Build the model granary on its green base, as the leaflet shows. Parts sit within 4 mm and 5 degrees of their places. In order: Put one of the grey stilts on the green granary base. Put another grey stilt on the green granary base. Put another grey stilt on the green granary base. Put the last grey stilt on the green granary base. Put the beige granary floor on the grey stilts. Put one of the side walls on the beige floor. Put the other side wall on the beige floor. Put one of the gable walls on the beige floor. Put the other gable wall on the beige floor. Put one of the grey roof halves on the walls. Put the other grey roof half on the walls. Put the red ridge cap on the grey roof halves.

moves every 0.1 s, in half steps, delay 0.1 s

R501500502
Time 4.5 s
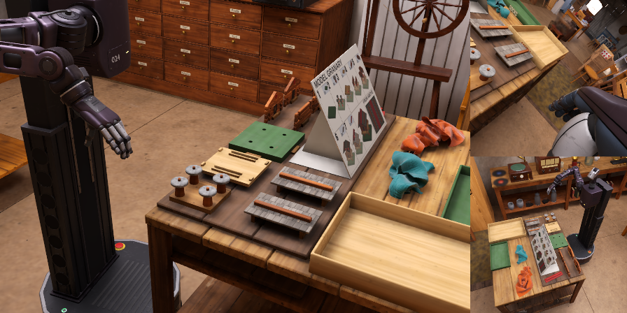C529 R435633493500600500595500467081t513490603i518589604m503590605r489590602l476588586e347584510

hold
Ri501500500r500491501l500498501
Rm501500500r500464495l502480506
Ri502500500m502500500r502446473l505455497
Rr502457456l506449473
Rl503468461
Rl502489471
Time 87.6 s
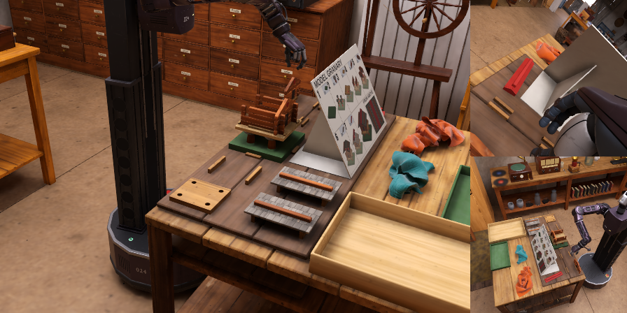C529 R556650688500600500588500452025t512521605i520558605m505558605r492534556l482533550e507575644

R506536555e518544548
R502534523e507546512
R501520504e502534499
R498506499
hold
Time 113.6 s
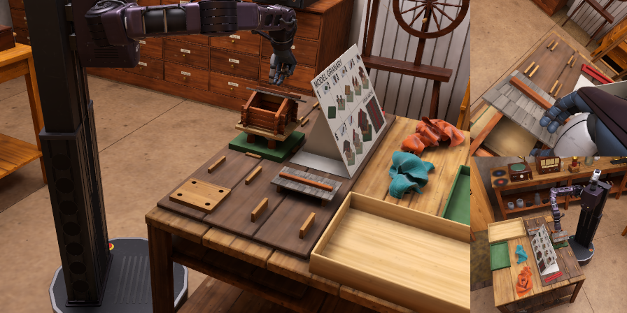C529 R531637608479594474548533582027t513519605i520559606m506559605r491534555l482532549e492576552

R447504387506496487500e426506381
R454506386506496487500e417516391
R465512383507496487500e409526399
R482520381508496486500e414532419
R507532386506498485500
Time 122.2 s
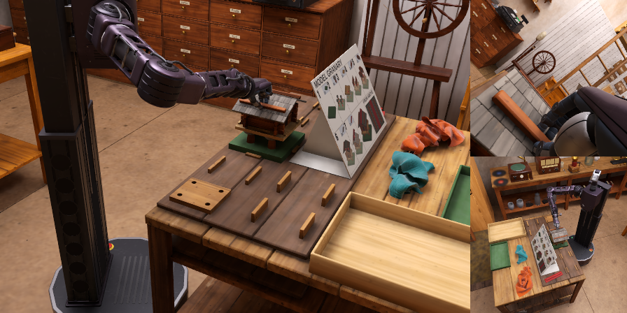C529 R524650599537588530543455578008t513528604i520548606m505549605r492536547l482535542e462604514

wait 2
Rt501510497i498494498m500496499
Rt500503499i499498499m500499499
Rt500499500i500501500m500501500
Rt500497500i501503500m500503500
Rt500495500i500505500m500505500
Rt500494500i500509500m500506500r500500501l500499503
Rt500498500i500506500m500504500r500498506
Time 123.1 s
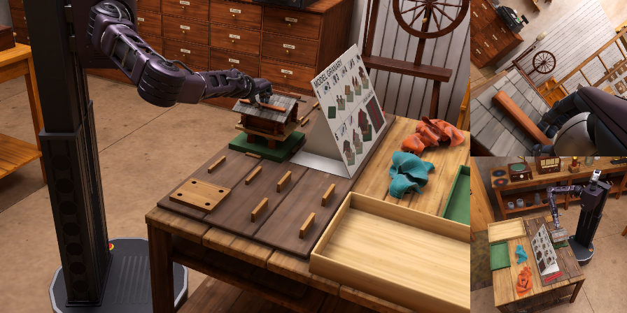C529 R524650598537588530543455578017t512523605i520552606m505553605r492536547l482535542e462603514

Ri500503500r500498505l500498505
R498498501t500498500i500503500m500504500r500499502l500499502
R494482498i500502500m500503500r500500502l500500501
R491464495502502501500l501500501
R495448497505514505500
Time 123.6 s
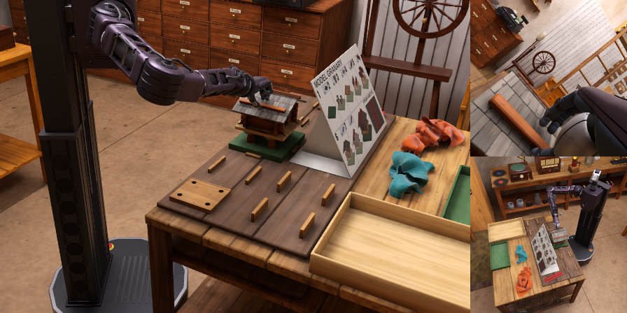C529 R523647598537588530543455578026t512520605i520559606m505559605r492534553l481533547e462602514

R501442498507528512500r500500502
R506458500510540517500l500500501
R510480501513546520500l500500501
R511492499515548521500r500500501l500500501
R511498499515550521500l500500502e515516514
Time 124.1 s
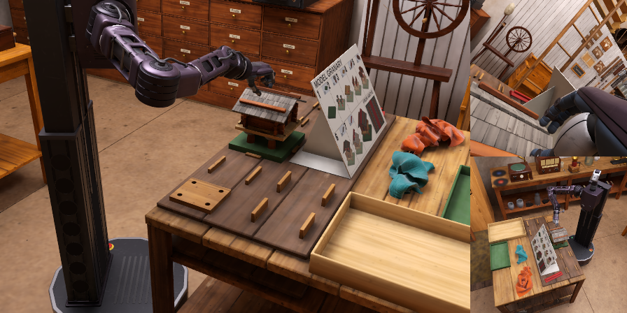C529 R524637597533590527572457555027t512519605i520559606m505559605r492534555l482533549e461603513

R510502501515550521500e522516520
R510502501514550518500e525518523
R509502498513550520500e528516526
R509502498515550521500e528514526
R511502499515550521500e531512531
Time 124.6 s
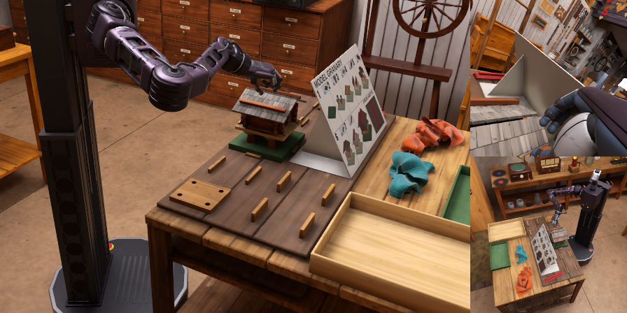C529 R527638596528593525595469509027t512519605i520559606m505559605r492534555l482533550e467608518

R510502501513548520500e535496530
R508502502513546520500e542460530
R508502500513546520500e544412522
R509502498511542520500e540398527
R507500496510538517500
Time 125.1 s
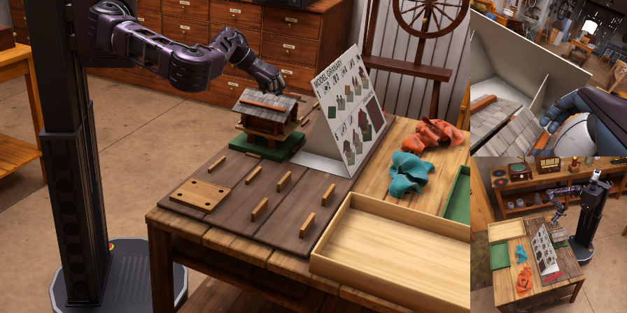C529 R530639595522594527592489463027t512519605i520559606m505559605r492534556l482533550e477600526

R505498497509532513500
R502500499506522508500e513454520
R499500502503510505500
hold
hold
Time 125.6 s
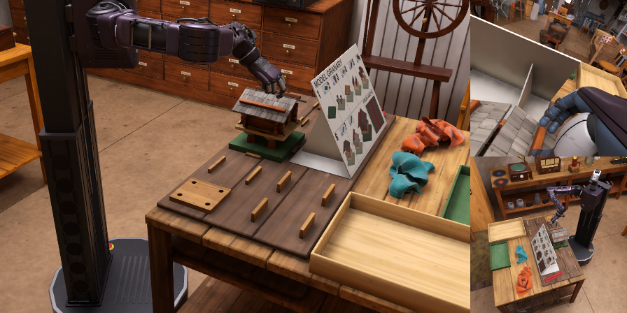C529 R531639595519594529583500444027t512519605i520559606m505559605r492534556l482533550e482586532

hold
B500501500
B501504498
B502509496
R499498504 B503515493
B504520490
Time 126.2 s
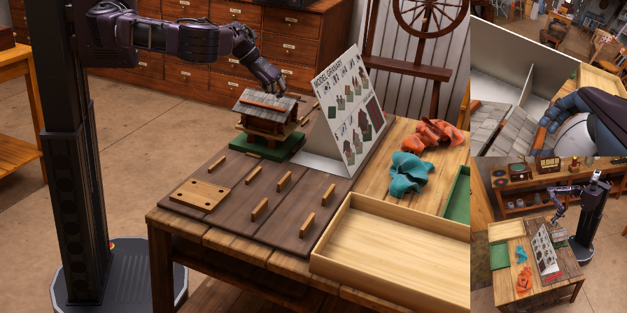C529 R531639595519594529583500444027t512519605i520559606m505559605r492534556l482533550e482586533

B506525488
B507530486
B508534483
B509539481
B511544479
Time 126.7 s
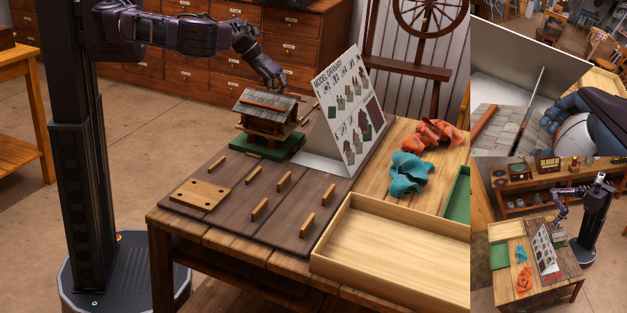C529 R532639604520594528580500440027t512519605i520559606m505559605r492534556l482533550e480586544

B512548477
B512551476
B513554474
B514557472
B515561470
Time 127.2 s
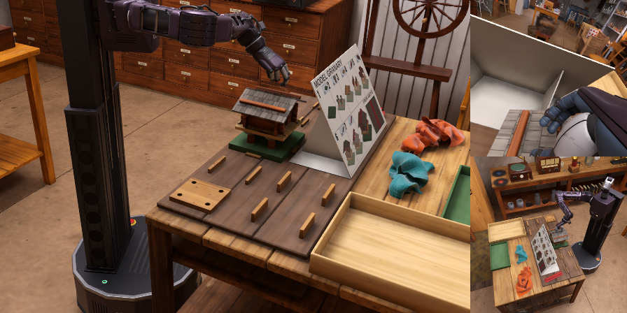C529 R536639619523594526574500433027t512519605i520559606m505559605r492534556l482533550e479586564

B515563470
B516566468
B517568467
B518570466
B518570466
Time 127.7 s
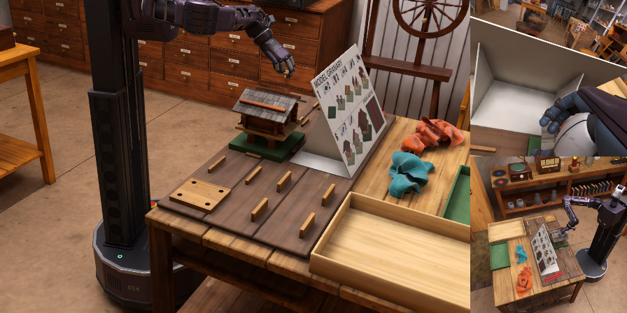C529 R543639638526594523566500425027t512519605i520559606m505559605r492534556l482533550e480586591

B518571466
B517570466
B518571466
B518571466
B517569466
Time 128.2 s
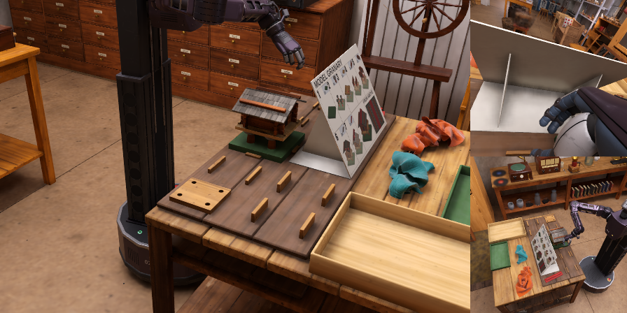C529 R554639659529594519555500417027t512519605i520559606m505559605r492534556l482533550e485586620

B517569466
B517567468
B516565469
B515562470
B515559471
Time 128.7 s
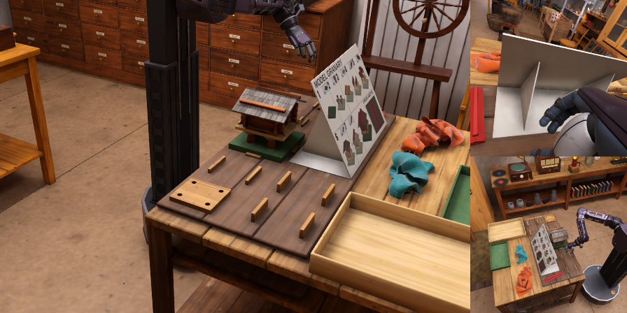C529 R567639677531594516544500410027t512519605i520559606m505559605r492534556l482533550e493586647

B514556472
B513553474
B512550476
B511546478
B509542480
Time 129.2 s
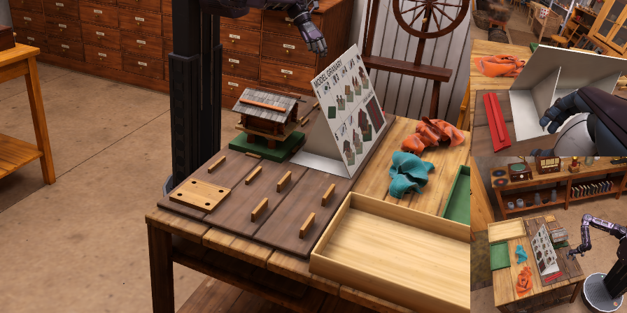C529 R578639690532594512535500406027t512519605i520559606m505559605r492534556l482533550e502586667

B509538482
B508532485
B506527487
B505522489
B504518491
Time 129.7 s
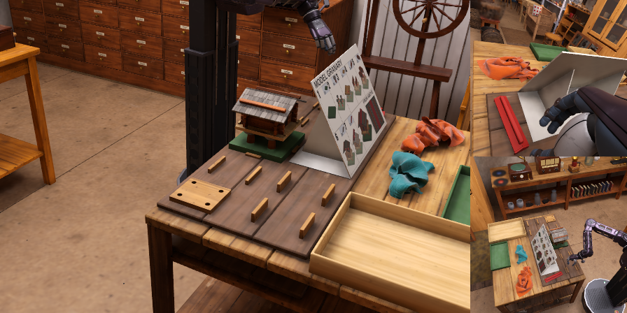C529 R587639698533594510529500404027t512519605i520559606m505559605r492534556l482533550e509586680

B503512494
B501507497
hold
hold
hold
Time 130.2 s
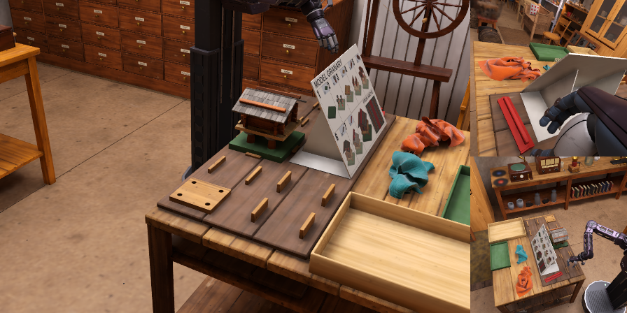C529 R589639700533594510527500404027t512519605i520559606m505559605r492534556l482533550e511586684

hold
hold
hold
hold
hold
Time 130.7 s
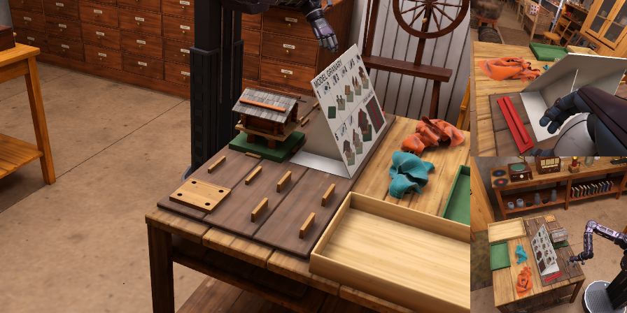C529 R589639700533594510527500404027t512519605i520559606m505559605r492534556l482533550e511586684

R511510497500506500500e515494504
R525522490500514500500e533488509
R540536482500524500500e554488516
R552548475500532500500e572492525
R565558467500538500500e593500539
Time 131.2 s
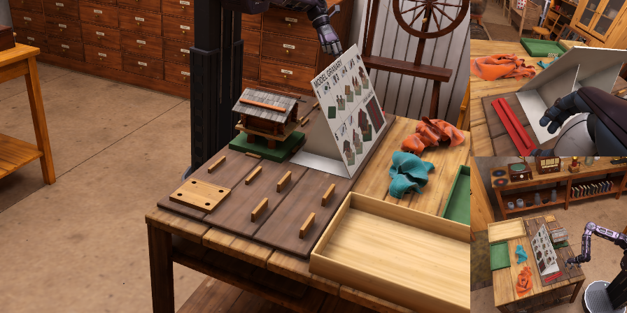C529 R595645696534594506514501401027t512519605i520559606m505559605r492534556l482533550e518584686

R572564463500542500500e601518550
R576566462498544499500e597542557
R572566463498542499500
R557564472498534499500
R540558482500526500500
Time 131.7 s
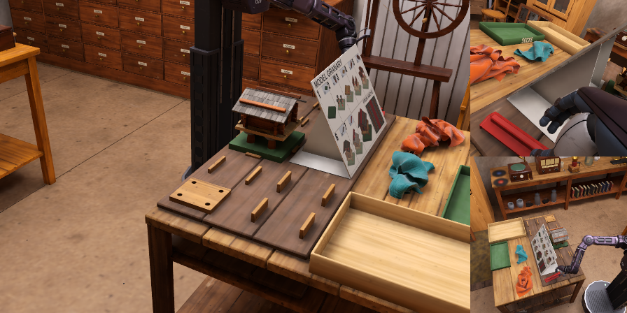C529 R615663685533594492475501403027t512519605i520559606m505559605r492534556l482533550e544592700

R523546490500514500500
R509536498498506499500
R499518502
hold
hold
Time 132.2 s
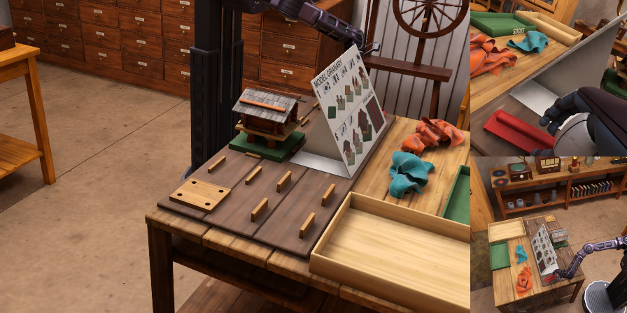C529 R620673683532594489466500406027t512519605i520559606m505559605r492534556l482533550e552604710

hold
R494510492
R488522482500498500500
R487530478500496500500
R489534480
R492534490
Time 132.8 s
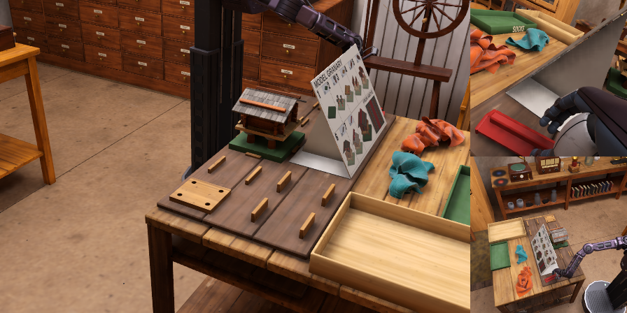C529 R618677679532594489468500405027t512519605i520559606m505559605r492534556l482533550e550606709

R496530499t500505500i500493500m500495500
R499516504
Rt500505500i500493500m500495500
Rt500505500i500493499m500495500
Rt500505500i500493500m500495500
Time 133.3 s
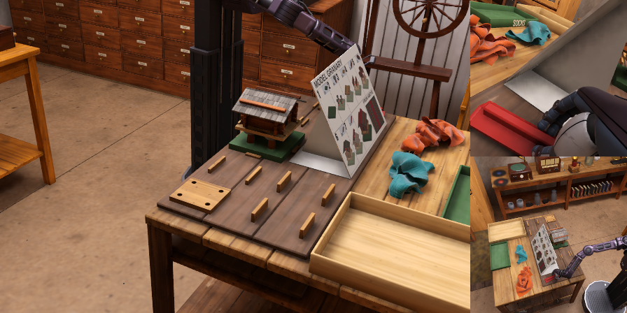C529 R617683678532594489468500405018t512523605i520553606m505555605r492534556l482533550e550611711

Rt500501500i500494500m500495500
Rt500500499i500494500m500494500
Ri499499499m500494499
Rm500494499
Rm500493499
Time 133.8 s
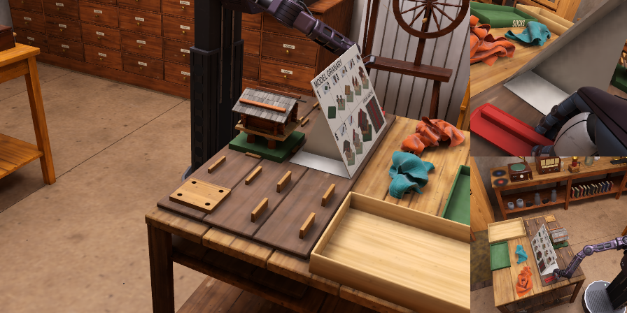C529 R617683678532594489468500405012t512523605i520545606m505549606r492534556l482533550e550611710

Ri500501500
Rt501505499i500499499m499498498
Rt501510498i500496499m499497497r500500498l500500498
Rt502515496i499494498m499494496
R501498504r500500497l501500498
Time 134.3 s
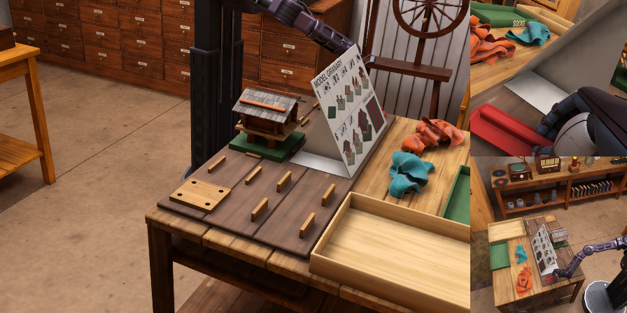C529 R617683678532594489468500405010t512523604i520545605m505547605r492534555l482533549e550611711

R500484506l501501498
R503464511t501510497m500497499r500500498e499470487
R499440527500494500500t501508498i499496498r500500498l500500498e491448473
R489424543500488500500m500498499r500500498l500500498e477432461
R459416545500480500500i499495498r500500498e453420444
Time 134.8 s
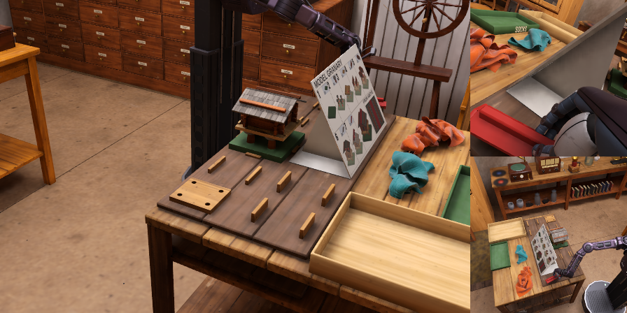C529 R617674682533594490471500404008t512525604i520545605m506546605r492534551l482534546e549605707

R431414542500472500500t501510498m499497499r500500498l500500498e427416431
R411416530500470500500t501511497i499494498m499496498r500500498e410422435
R407418517500472500500t501512497l500501498e403428445
R404424495501478502500i498493497r500501498
R403434474501486502500
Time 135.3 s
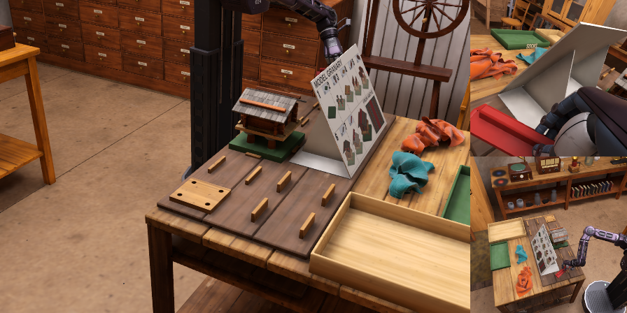C529 R596652689535594498495500400008t512525604i520545605m505546605r492534549l482534544e529583691

R405448452501496502500
R409460430501504502500e385480480
R417472416501512502500r499501499e397486489
R427480408499516502500
R431486403499518502500t502509498i499494498m500497499
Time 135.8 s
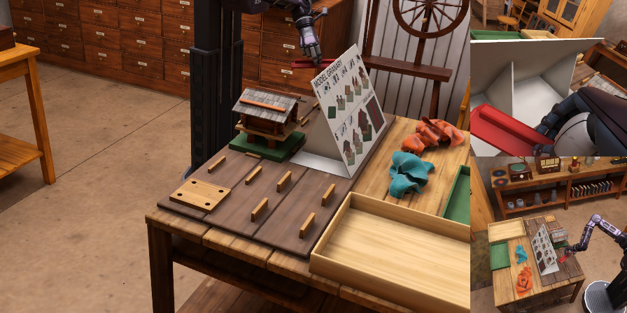C529 R574641674533594499494501400008t512525604i519545605m505546605r492535547l482535543e499576684

R431488401499520504500t502508498i499495498m500498499r500501500
R431488401499522504500e450506503
R431488401499522502500m500497499e455506505
R431488401499520502500t501510498i499494498e464506505
R433488402499520502500t501511497i499493498m500496499
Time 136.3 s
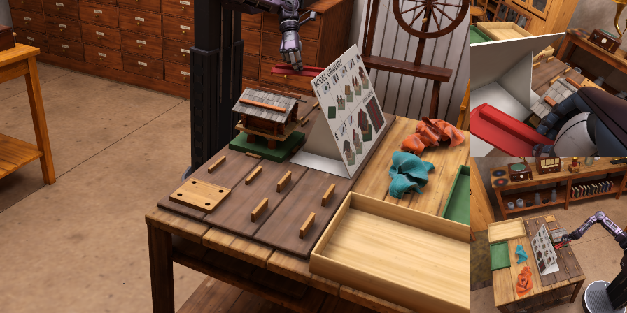C529 R553638643530595493474501403008t512525604i519545605m505546605r492536547l482535543e482579684

R433488403499520502500t501510498i499494498m500497499
R433490403499520502500t502511497i499493497m500496498
R439492411498520501500
R449498426498516501500
R467506452498510501500
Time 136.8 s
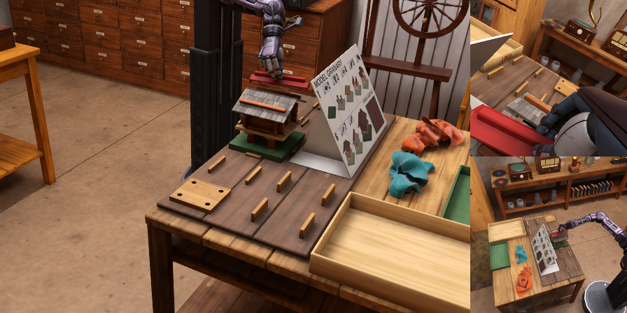C529 R536635619528595489458501409008t512525605i520545605m505546605r492536547l482535543e479581684

R482512473498506501500
R492508490499504502500t502510497
Rt502508498i498495498m500498499
hold
R501498502498500499500
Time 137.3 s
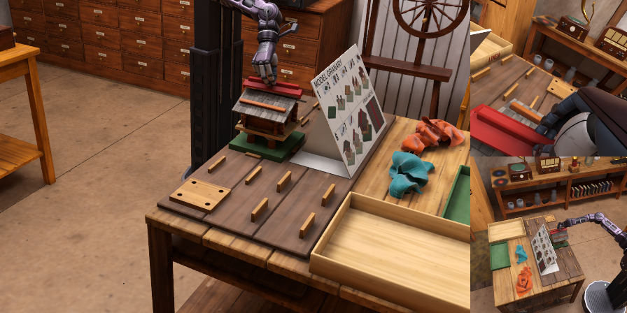C529 R531637611526596487453501412008t512525605i520545605m505546605r492536547l482535543e481582684

hold
hold
R499502504498506506500
R499506504497512512500
R501508504
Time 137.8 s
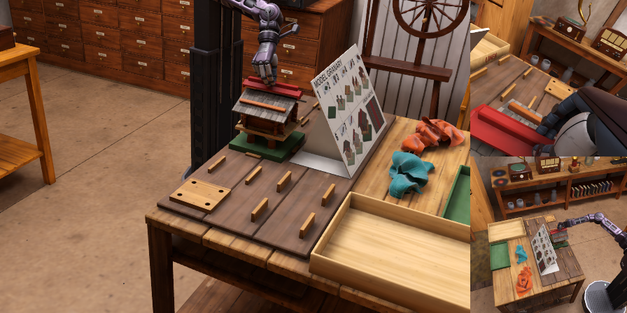C529 R531638611523596485451498413008t512525605i519545605m506546605r492536547l482535543e482582684

R501510504
R495508505
R493504504
R497506505
R498508506499500498500
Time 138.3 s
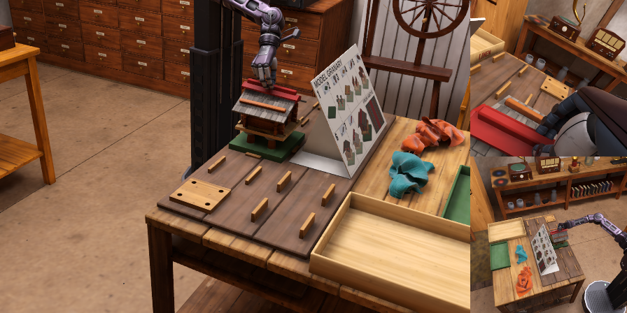C529 R530641611520597484449497414008t512525605i519545605m506546605r492536547l482535543e483583683

R499510504497500495500
R499512504496500493500
hold
hold
R499500502t502507498i499496498
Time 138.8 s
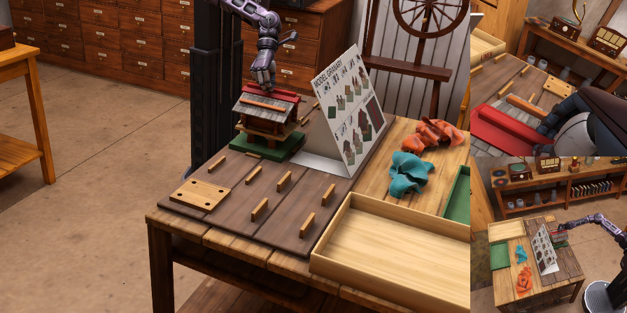C529 R530643611524595482449497414008t512525605i519545605m506546605r492536547l482535543e481584683

Rt500502500i500498500m500499500
Rt500499500i500501500m500501500
Rt500497500i500503500m500504500
Rt500495500i500505500m500506500
Rt500495500i500510500m500509500r500498502l500499501
Rt501499500r500497503l500498505
Rt501502500m500504500r500500504l500499504
